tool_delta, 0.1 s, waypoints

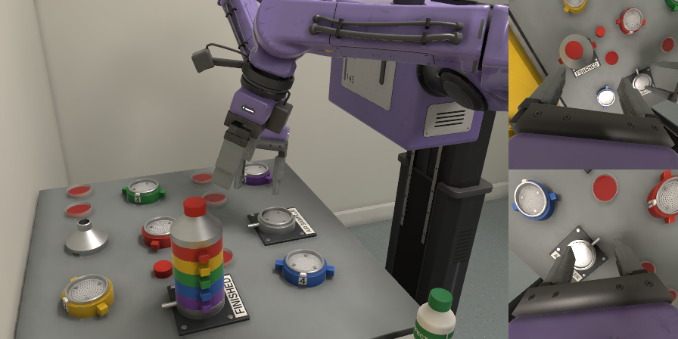R 7 427 819, -11 94 -31, -97 -4 23, 66. L -28 289 622, -32 94 10, 28 0 96, 88. Base. Camera 1331, 0 43 90, 100 0 0

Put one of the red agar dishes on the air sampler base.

R579539551495503520500 L500499500500500500500 B500500500
